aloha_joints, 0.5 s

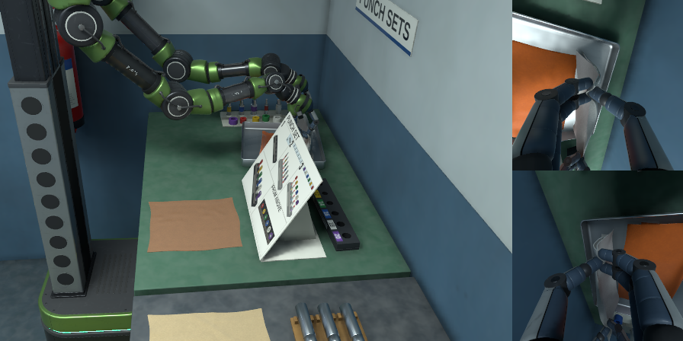R joints -17 38 62 -27 -45 -148, 801 -52 944, 33 -3 -94, -94 8 -33, 0, tips 0 -2 141, 12 9 144, -12 9 146. L joints -9 37 63 -16 -42 -162, 817 132 944, 33 2 -94, 94 4 33, 0, tips 0 -3 141, 12 -15 145, -12 -15 145. Torso joints 644. Base. Camera 410 -1687 1798, 11 85 -52, 99 -10 4
[-0.162, 0.649, 1.100, -0.271, -0.740, -2.833, 0.00, 0.000, -0.003, 0.141, 0.012, -0.015, 0.145, -0.012, -0.015, 0.145, -0.304, 0.661, 1.078, -0.479, -0.791, -2.584, 0.00, 0.000, -0.002, 0.141, 0.012, 0.009, 0.144, -0.012, 0.009, 0.146, 0.644, 0.000, 0.000, 0.000]

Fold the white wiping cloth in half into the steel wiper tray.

[-0.163, 0.518, 1.262, -0.259, -0.743, -2.853, 0.00, 0.000, -0.016, 0.133, 0.012, -0.001, 0.140, -0.012, -0.002, 0.140, -0.329, 0.536, 1.231, -0.513, -0.801, -2.554, 0.00, 0.000, 0.012, 0.133, 0.012, 0.000, 0.140, -0.012, -0.006, 0.139, 0.644, 0.000, 0.000, 0.000]
